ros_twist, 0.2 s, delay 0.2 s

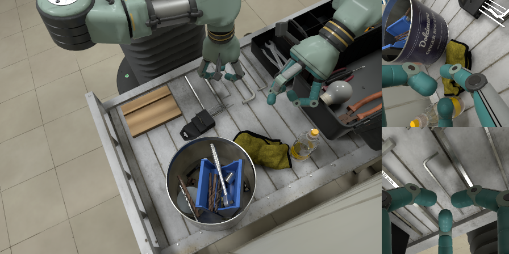R 465 61 42, 0 -1 -100, -90 -44 1, 19, tips 0 -20 132, 14 8 131, -14 8 131. L 642 94 136, 9 -77 -63, -93 16 -33, 10, tips 0 0 147, 16 -10 108, -16 -9 108. Base. Camera 858 -147 643, -43 9 -90, 44 89 -12

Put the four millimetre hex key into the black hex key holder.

right_twist: {linear: {x: 0.000, y: 0.000, z: 0.000}, angular: {x: 0.00, y: 0.00, z: 0.00}}
right_gripper: {position: 0.023}
right_thumb: {thumb_x: 0.000, thumb_y: 0.000, thumb_z: 0.000}
right_index: {index_x: 0.016, index_y: 0.011, index_z: 0.006}
right_middle: {middle_x: -0.016, middle_y: 0.011, middle_z: 0.006}
left_twist: {linear: {x: 0.000, y: 0.000, z: 0.000}, angular: {x: 0.00, y: 0.00, z: 0.00}}
left_gripper: {position: 0.010}
left_thumb: {thumb_x: 0.000, thumb_y: 0.000, thumb_z: 0.000}
left_index: {index_x: 0.000, index_y: 0.000, index_z: 0.000}
left_middle: {middle_x: 0.000, middle_y: 0.000, middle_z: 0.000}
cmd_vel: {linear: {x: 0.000, y: 0.000}, angular: {z: 0.00}}
